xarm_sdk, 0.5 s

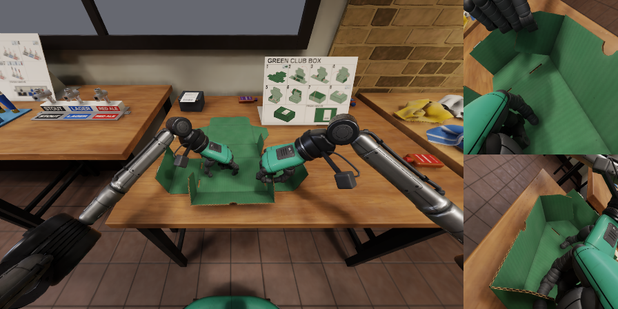R 444 -112 69, 12 0 -99, 5 100 0, 0, tips 18 37 106, 19 51 108, 6 45 63, -10 41 57, -22 42 51. L 515 33 13, 2 0 -100, -5 100 0, 43, tips 16 -8 120, 13 -88 121, 6 -44 75, -10 -40 66, -22 -39 60. Base. Head 0 32. Camera 180 0 440, 71 0 -70, 0 -100 0
right.set_servo_cartesian([444.4, -112.2, 69.5, 179.9, 7.1, 177.2])
right.set_gripper_position(0)
right.move_thumb(17.7, 37.1, 106.3)
right.move_index(19.2, 50.8, 107.9)
right.move_middle(6.4, 45.1, 62.7)
right.move_ring(-10.3, 41.4, 56.7)
right.move_little(-21.8, 41.8, 51.3)
left.set_servo_cartesian([514.7, 33.4, 13.5, -179.9, 1.3, -177.3])
left.set_gripper_position(381)
left.move_thumb(15.5, -8.0, 119.9)
left.move_index(13.0, -88.4, 121.3)
left.move_middle(6.1, -43.7, 74.6)
left.move_ring(-10.0, -40.1, 66.3)
left.move_little(-21.5, -39.1, 59.6)
base.move(0.0, 0.0, 0.0)
head.move(-0.1, 32.3)

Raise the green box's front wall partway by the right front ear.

right.set_servo_cartesian([496.1, -111.2, 58.3, 179.9, -3.9, 177.2])
right.set_gripper_position(1)
right.move_thumb(19.8, 52.7, 96.4)
right.move_index(22.9, 36.5, 96.6)
right.move_middle(6.4, 45.4, 62.4)
right.move_ring(-10.5, 42.7, 56.0)
right.move_little(-21.4, 42.1, 50.9)
left.set_servo_cartesian([512.8, 35.5, -1.3, -180.3, 0.4, -177.7])
left.set_gripper_position(400)
left.move_thumb(12.2, -5.1, 121.0)
left.move_index(16.6, -86.7, 121.4)
left.move_middle(6.1, -43.3, 74.5)
left.move_ring(-10.0, -39.8, 66.2)
left.move_little(-20.9, -39.1, 59.8)
